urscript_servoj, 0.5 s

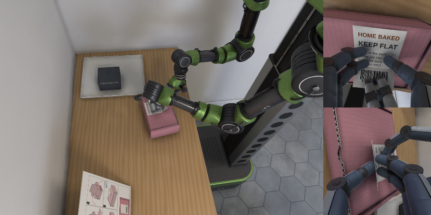R joints -13 -15 119 19 -98 -6, 440 -54 106, 61 49 -62, 69 5 72, 0, tips 0 -10 145, 12 6 147, -12 6 147. L joints -25 14 90 35 -87 129, 490 -43 97, -12 1 -99, 14 -99 -2, 23, tips 0 19 143, 12 -24 144, -12 -20 146. Torso joints 721. Base. Camera 589 595 1123, -11 -52 -85, -99 14 4
servoj([-0.2208, -0.2639, 2.0738, 0.3392, -1.7020, -0.1052]) # right
rq_move(255) # right
set_thumb([0.000, -0.010, 0.145]) # right
set_index([0.012, 0.006, 0.147]) # right
set_middle([-0.012, 0.006, 0.147]) # right
servoj([-0.4282, 0.2518, 1.5739, 0.6137, -1.5152, 2.2515]) # left
rq_move(208) # left
set_thumb([0.000, 0.019, 0.143]) # left
set_index([0.012, -0.024, 0.144]) # left
set_middle([-0.012, -0.020, 0.146]) # left
set_torso([0.721])
set_base([0.000, 0.000, 0.0000])

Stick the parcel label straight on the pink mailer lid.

servoj([-0.2268, -0.3194, 2.1530, 0.3404, -1.7227, -0.0919]) # right
rq_move(221) # right
set_thumb([0.000, -0.019, 0.145]) # right
set_index([0.012, 0.014, 0.147]) # right
set_middle([-0.012, 0.014, 0.147]) # right
servoj([-0.4257, 0.2458, 1.5423, 0.6259, -1.4959, 2.2328]) # left
rq_move(205) # left
set_thumb([0.000, 0.021, 0.144]) # left
set_index([0.012, -0.022, 0.146]) # left
set_middle([-0.012, -0.021, 0.146]) # left
set_torso([0.720])
set_base([0.000, 0.000, -0.0002])
